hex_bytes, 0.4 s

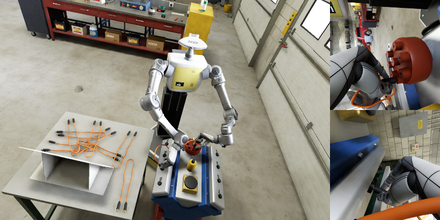R 142 1162 725, -68 72 -15, 3 -18 -98, 2, tips 16 36 135, 17 61 136, 7 49 68, -11 47 60. L 379 1092 869, -71 62 -35, 44 0 -90, 2, tips 16 -37 134, 17 -61 135, 7 -48 68, -12 -47 60. Base. Camera 1200, 10 66 74, 99 -14 0

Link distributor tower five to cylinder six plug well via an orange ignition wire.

82F80780A800800800FFF80080080080080080080080080080080080081E806823800800800FFF8097F77F1800800800800800800800800800800800800
